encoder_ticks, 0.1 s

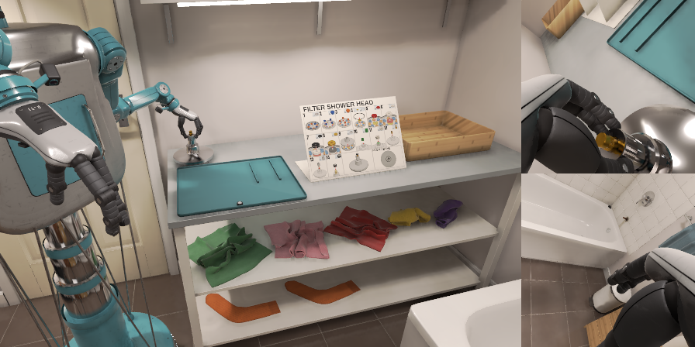R joints 66 32 -34 107 43 -109 39, 524 -216 1229, 0 0 -100, 100 0 0, 96, tips 15 -12 123, 21 106 124, 4 106 125. L joints -37 13 91 82 70 -71 -56, -58 665 913, 1 1 -100, -81 -58 -1, 31, tips 15 -23 124, 24 -69 125, 7 -70 125. Torso joints 431. Base. Camera 898 -427 1465, -43 77 -47, 88 48 -3
2803,2414,1666,3260,2536,811,2496,96,15,-12,123,21,106,124,4,106,125,1630,2193,3081,2979,2843,1236,1411,31,15,-23,124,24,-69,125,7,-70,125,431,0,0,2048

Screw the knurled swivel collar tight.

2803,2414,1666,3261,2537,811,2496,96,15,-12,123,21,106,124,4,106,125,1630,2193,3082,2976,2845,1235,1407,23,16,-31,123,23,-64,125,7,-66,125,431,0,0,2048
